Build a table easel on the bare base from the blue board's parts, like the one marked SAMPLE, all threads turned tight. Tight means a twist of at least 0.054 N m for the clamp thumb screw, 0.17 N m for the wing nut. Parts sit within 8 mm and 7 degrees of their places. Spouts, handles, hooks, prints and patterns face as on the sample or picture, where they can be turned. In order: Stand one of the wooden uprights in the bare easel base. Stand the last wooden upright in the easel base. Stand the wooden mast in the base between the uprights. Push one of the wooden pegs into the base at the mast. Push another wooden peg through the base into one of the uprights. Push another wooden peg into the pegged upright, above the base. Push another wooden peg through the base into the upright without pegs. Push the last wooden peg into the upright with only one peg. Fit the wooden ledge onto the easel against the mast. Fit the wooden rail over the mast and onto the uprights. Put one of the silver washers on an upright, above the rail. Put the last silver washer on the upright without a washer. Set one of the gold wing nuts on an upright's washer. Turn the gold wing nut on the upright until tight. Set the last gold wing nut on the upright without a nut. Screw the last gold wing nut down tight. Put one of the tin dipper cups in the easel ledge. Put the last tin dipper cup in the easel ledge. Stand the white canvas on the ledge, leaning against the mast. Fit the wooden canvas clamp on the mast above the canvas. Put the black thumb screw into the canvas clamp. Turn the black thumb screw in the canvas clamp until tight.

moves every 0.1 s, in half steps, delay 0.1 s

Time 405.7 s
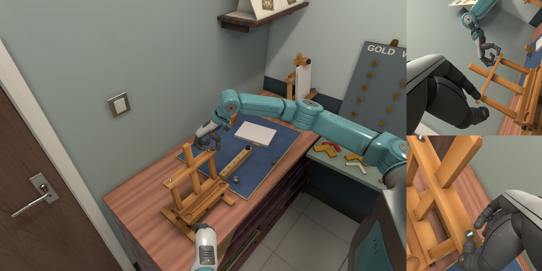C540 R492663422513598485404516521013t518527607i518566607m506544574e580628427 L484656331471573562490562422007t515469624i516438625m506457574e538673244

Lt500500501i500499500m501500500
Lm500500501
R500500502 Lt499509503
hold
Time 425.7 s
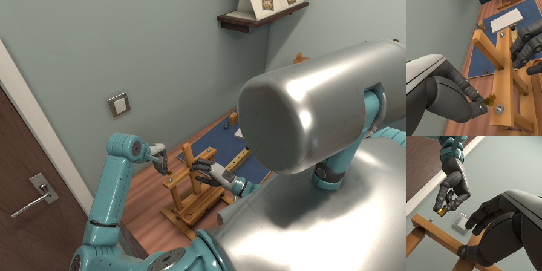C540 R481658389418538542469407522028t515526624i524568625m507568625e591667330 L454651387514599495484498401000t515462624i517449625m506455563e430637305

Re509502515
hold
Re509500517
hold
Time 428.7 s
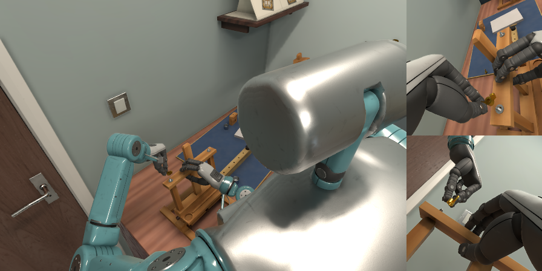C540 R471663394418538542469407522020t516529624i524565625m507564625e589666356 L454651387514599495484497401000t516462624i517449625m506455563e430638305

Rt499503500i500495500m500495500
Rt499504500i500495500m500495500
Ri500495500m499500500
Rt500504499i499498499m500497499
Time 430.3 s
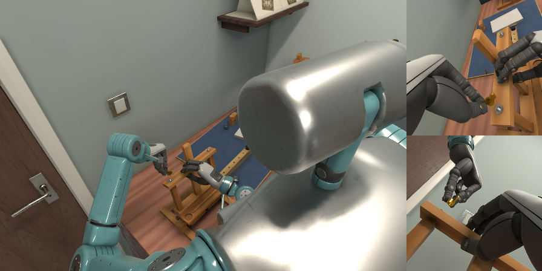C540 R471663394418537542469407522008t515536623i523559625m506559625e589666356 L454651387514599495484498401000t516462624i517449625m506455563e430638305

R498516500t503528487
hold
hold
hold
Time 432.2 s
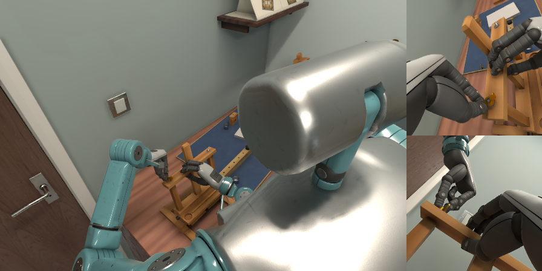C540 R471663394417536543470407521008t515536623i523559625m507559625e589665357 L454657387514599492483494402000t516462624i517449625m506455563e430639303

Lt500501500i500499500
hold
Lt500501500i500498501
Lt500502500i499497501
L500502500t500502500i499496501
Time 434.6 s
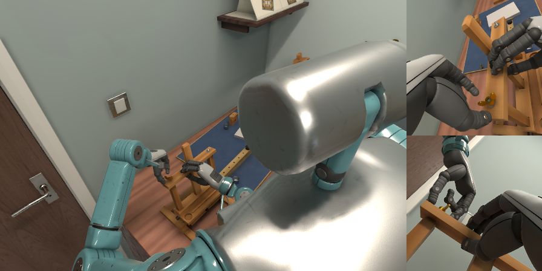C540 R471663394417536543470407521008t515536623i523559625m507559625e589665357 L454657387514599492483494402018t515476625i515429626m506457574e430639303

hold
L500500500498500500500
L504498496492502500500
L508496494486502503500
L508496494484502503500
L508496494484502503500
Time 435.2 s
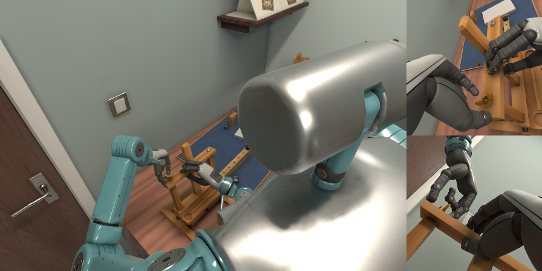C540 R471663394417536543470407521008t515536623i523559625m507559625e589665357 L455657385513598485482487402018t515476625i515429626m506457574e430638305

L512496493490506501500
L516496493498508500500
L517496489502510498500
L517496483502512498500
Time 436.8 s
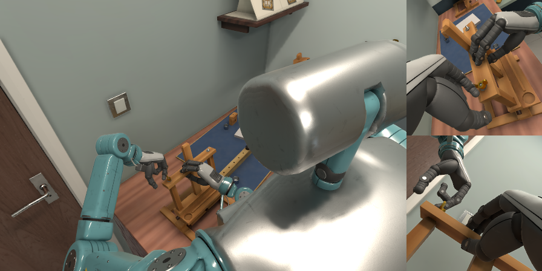C540 R471663394417536543470407521008t515536623i523559625m507559625e589665357 L450657382509598480449487415016t515476625i515432625m506457574e428634306

L525500517502514498500i499498501
L526498506502514498500i500498501
L526496494502514498500
L521496485502514498500i500499500
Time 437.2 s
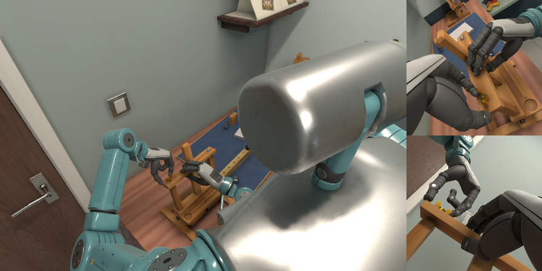C540 R471663394417536543470407521008t515536623i523559625m507559625e589665357 L455656385508598481440489420017t515476625i515430626m506457574e430634311

L513496477502514498500
L502498474502514498500
L490498473502514498500
L481500477502514498500
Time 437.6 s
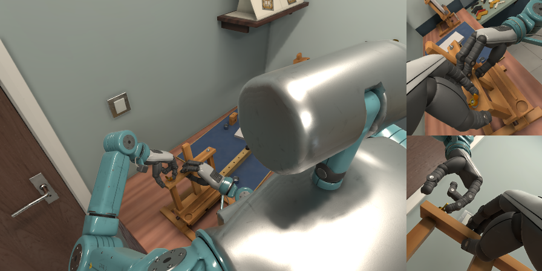C540 R471663394417536543470407521008t515536623i523559625m507559625e589665357 L457656380508598482432492427018t515476625i515428626m506457574e430635309

L473502486502514498500i501502499
L468506498500514498500
L469506510500512498500i501503499
L475506520502512498500i500502500
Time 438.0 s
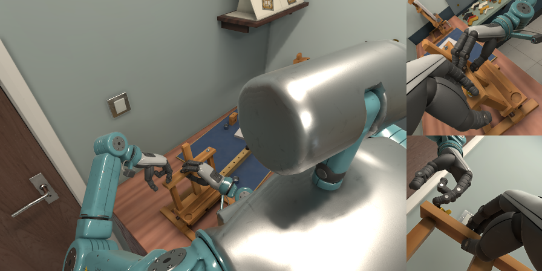C540 R471663394417536543470407521008t515536623i523559625m507559625e589665357 L451656377507598482425493434018t515476625i516430625m506457574e428634307

L485506523502512500500
Rt502525489 L493504520502510500500i499501500
L499502516502506500500i499500500
L501502512500504500500
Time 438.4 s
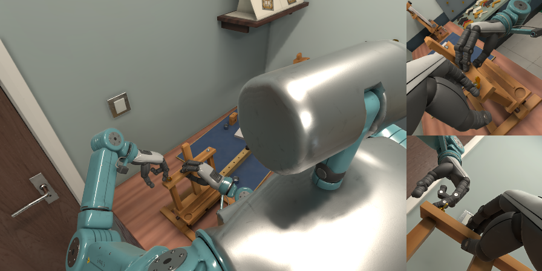C540 R471663394417536543470407521008t515536623i523559625m507559625e589665357 L449657381507598483420495440017t515476625i516432625m506457574e428631311

L502502508
Li499498501
hold
Li499497501
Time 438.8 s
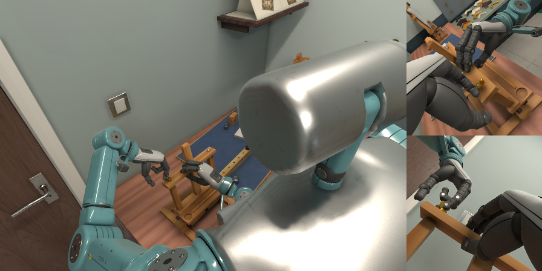C540 R471663394417536543470407521008t515536623i523559625m507559625e589665357 L449657383507598482419495441017t515476625i515432625m506457574e429631313

hold
hold
Li499497500
L498502504500502500500
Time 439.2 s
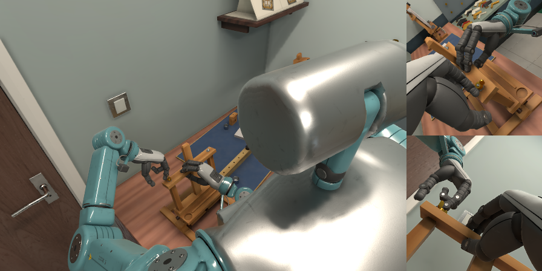C540 R471663394417536543470407521008t515536623i523559625m507559625e589665357 L449657383507598482419495441017t515476625i515431626m506457574e429631313

L499502510500506500500
L503502514500508498500
L511502519502510498500
L519500519502512498500
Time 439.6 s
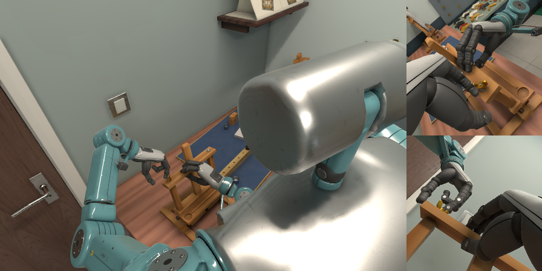C540 R471663394417536543470407521008t515536623i523559625m507559625e589665357 L449658385507598482417496445018t515476625i515430626m506457574e430630315

L525498513502514498500i500499499
L526498500502514498500
L521496489502514500500
L517496481502514500500
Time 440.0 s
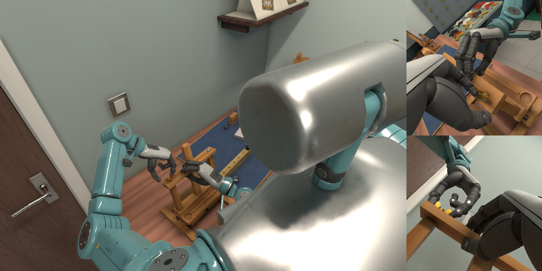C540 R471663394417536543470407521008t515536623i523559625m507559625e589665357 L454657386507598483412498453018t515476625i515429625m506457574e432629319

L509496477502512498500
L499498476502512498500i501501501
L489500477500514498500
L479502481500514498500e483488489
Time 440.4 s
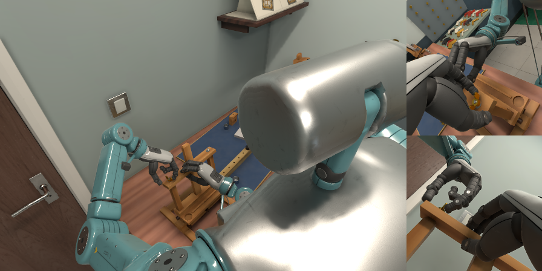C540 R471663394417536543470407521008t515536623i523559625m507559625e589665357 L455656381506599484408499462019t515476625i515428625m506457574e432631317

L473502490502514498500i500503500e482480493
L470504500502512498500
L473506512502512498500i500503499
L477506521502514498500i500503499
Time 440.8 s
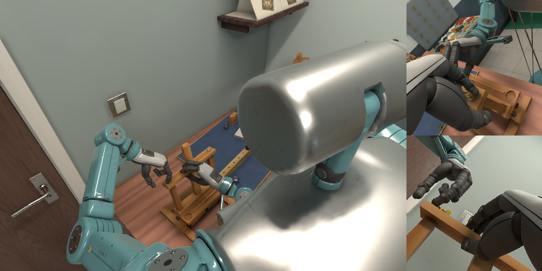C540 R471663394417536543470407521008t515536623i523559625m507559625e589665357 L450657380506599485404501471018t515476625i515429626m506457574e429628316

L486506527502514498500
L494504530502514500500
L506504532502512500500
L516502527502512500500
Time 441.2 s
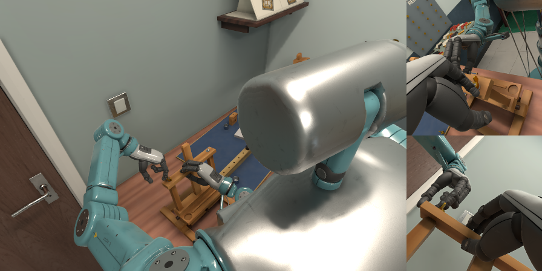C540 R471663394417536543470407521008t515536623i523559625m507559625e589665357 L448658385506599486402503481016t515476625i516432625m506457574e432624323

L523502521502514498500i499498501
L527498510502514498500
L526498498502512500500
L521496491502512500500i500498500e494502494
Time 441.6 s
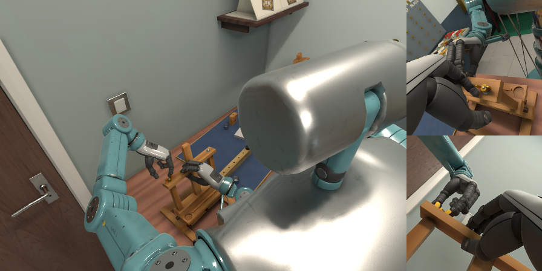C540 R471663394417536543470407521008t515536623i523559625m507559625e589665357 L453658389506599486400504491017t515476625i515431626m506457574e436621329

L513498487500510498500e489498491
Rm498480489 L507498488500508498500e489496491
L501498490500506498500e491496490
L500498492500504500500e492496492
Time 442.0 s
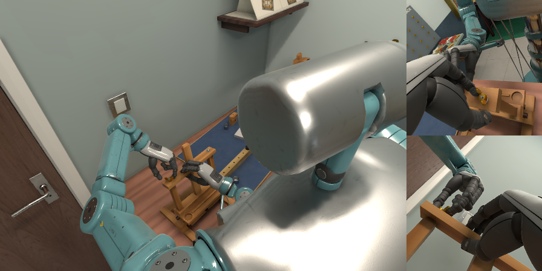C540 R471663394417536543470407521008t515536623i523559625m506559625e589666357 L455657386505599487400505498018t515476625i515430626m506457574e434621327

L500500496500502500500
Rt502525490i498482492m500481490
hold
hold
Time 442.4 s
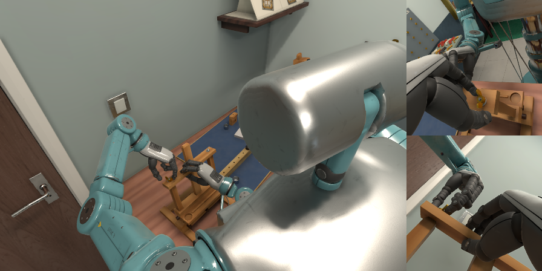C540 R471663394417536543470407521008t515536624i524559625m508559625e589666357 L455657385505599487400505499018t515476625i515429626m506457574e433621326

Rt500526489i496485494m496480489 Li500501500
hold
L500500496
L502500492502500500500
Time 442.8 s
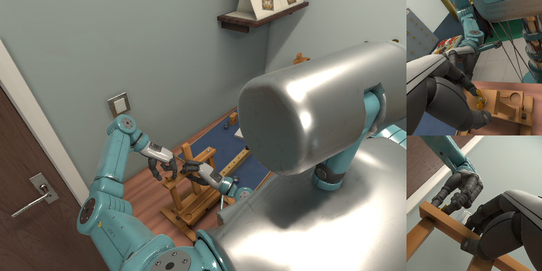C540 R471663394417536543470407521008t515536624i525559625m506559625e589666357 L455657385505599487400505499018t515476625i515430626m506457574e433621326

Rt502526489m499481490 L499500488
L495500488e487496487
L495500490e485490489
Rm501482491 L494500494e488490493
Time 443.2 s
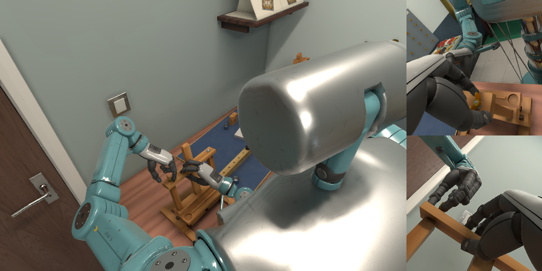C540 R471663394417536543470407521008t515536624i525559625m504559625e589666357 L455657383505599488400505499018t515476625i515430626m506457574e431621324

L494500496
Ri496484493 L496500498
hold
Li500501499
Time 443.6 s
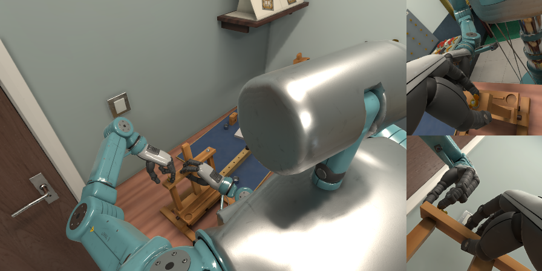C540 R471663394417536543470407521008t515536624i524559625m502559625e589666357 L454657382505599488400505499018t515476625i515430626m506457574e430620322

hold
Ri497483493 Li500502499
hold
L498500500
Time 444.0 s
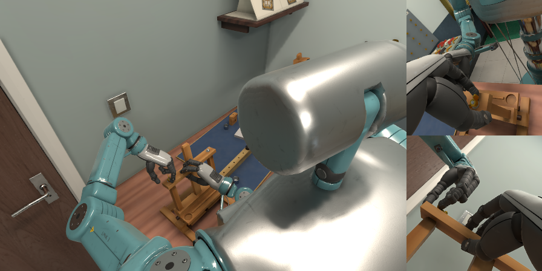C540 R471663394417536543470407521008t514536624i524559625m502559625e589666357 L454657382505599488400505499018t515476625i515430625m506457574e429620322

L496500500
L492500498
L488500497i500501501
L488500497
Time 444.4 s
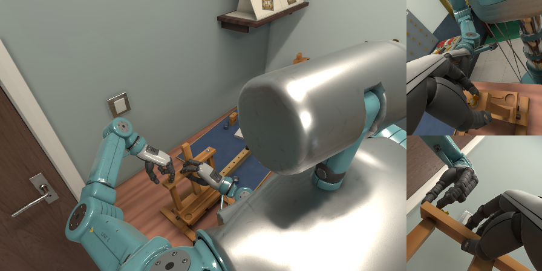C540 R471663394417536543470407521008t514536624i524559625m502559625e589666357 L453657381505599488400505499017t515476625i515430625m506457574e429620322

Rt501526489 L490502499
L490502501i500502500
L492502502
hold
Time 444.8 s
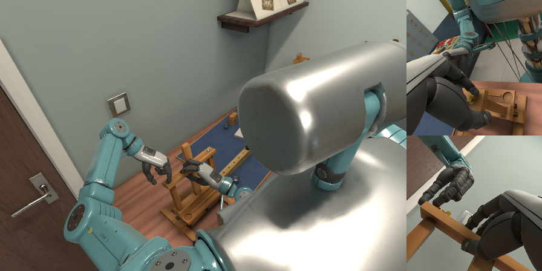C540 R471663394417536543470407521008t514536624i524559625m502559625e589666357 L451657381505599488400505499018t515476625i515430626m506457574e429620322

Li500502499
Ri496482492m503482490
Li500502499
hold
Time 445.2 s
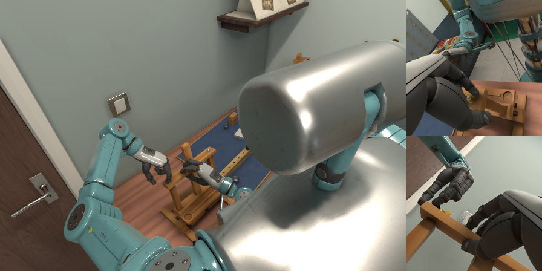C540 R471663394417536543470407521008t514536624i523559625m502559625e589666357 L451657381505599488400505499017t515476625i515431625m506457574e429620322

L498496500
L494482502
L492474506498494500500
L496480506496480502500
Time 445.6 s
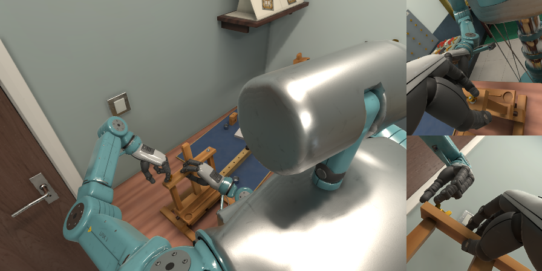C540 R471663394417536543470407521008t514536624i523559625m503559625e589666357 L450655381505599488400505499017t515476625i515432625m506457574e429619322

L500490506496470504500i500499501
L500498504496464504500
L500500504494462504500i500499500
L500502504494462504500
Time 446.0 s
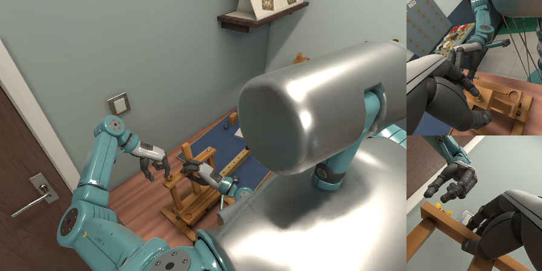C540 R471663394417536543470407521008t514536624i523559625m503559625e589666357 L450653382505599486403502477017t515476625i515430626m506457574e427619319

L500502506494462504500
Rt500525489i498481492m502481490 L498502504494460504500
L500500504494460504500
L500500504494462504500
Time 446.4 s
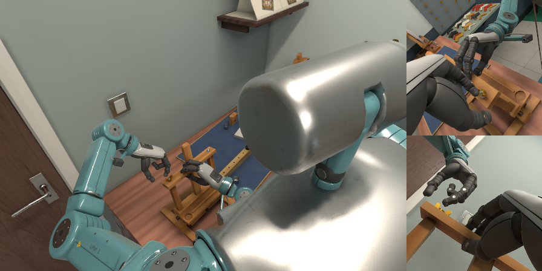C540 R471663394417536543470407521008t514536624i524559625m507559625e589666357 L450653383506598483413497450017t515476625i515431625m506457574e424621314

Ri495482492m496483491 L500500504494462504500
L498500504496462506500
L500502504496462504500
L500502504494462504500
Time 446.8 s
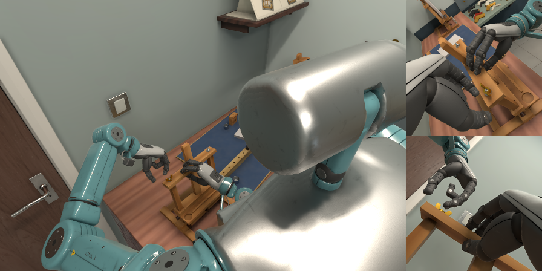C540 R471663394417536543470407521008t512536624i523559625m503559625e589666357 L450653384508598482431492428017t515476625i515431625m506457574e422622310

Rt503526489i498481492m503481490 L500500504494466504500e491494487
L500500504496476502500
L500502502498486502500
L502506502
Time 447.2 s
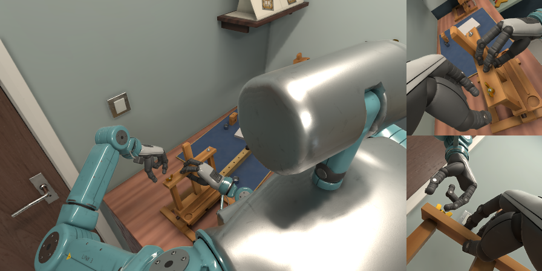C540 R471663394417536543470407521008t512535624i526558625m500558625e589665357 L450653384510598480448488415017t515476625i515431625m506457574e421621307

L502510500500498500500
L504518498
L504520498
Rt504527488i493481491m505481489 L502518498
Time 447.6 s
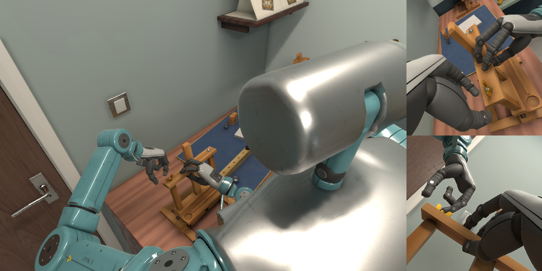C540 R471663394417536543470407521008t512535624i527558625m500558625e589665357 L451655384510598480450487414017t515476625i515431625m506457574e421623306

L502512500
L506506502
Rt504526489m502481491 L512500505
L516498505
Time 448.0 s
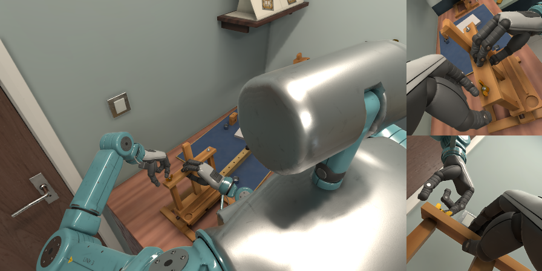C540 R471663394417536543470407521008t513536624i518558625m504559625e589665357 L452657384510598480450487414017t515476625i515431625m506457574e421624306

L518498505
L520498501
Rt504526489i502481492m503480489 L518496495
L513498491
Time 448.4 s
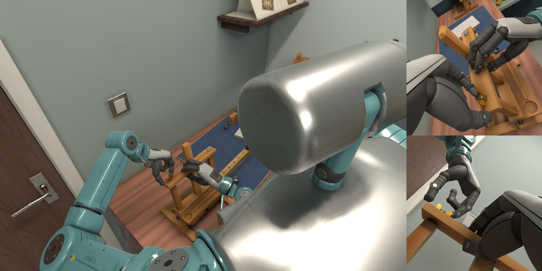C540 R471663394417536543470407521008t512536624i518558625m502559625e589665357 L456657384509598480450487414017t515476625i515431625m506457574e422624307

L510498491
Rt501526489m499483492 L506500494
L502500494
hold
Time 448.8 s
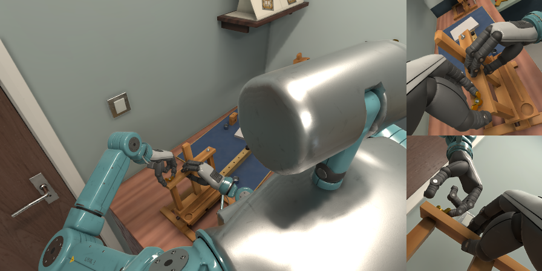C540 R471663394417536543470407521008t514535624i520558625m507559625e589665357 L458656382509598480450487414018t515476625i515430625m506457574e422624306

hold
hold
L500502502502508500500
L498502504502516500500
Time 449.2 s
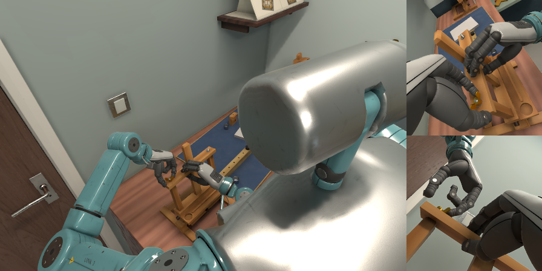C540 R471663394417536543470407521008t513536624i520558625m507559625e589665357 L458656382509598480449488415018t515476625i515429625m506457574e421625305

L498502502504524498500
L498500500504530496500i500502501
L498500498504532496500
L498500500504530496500
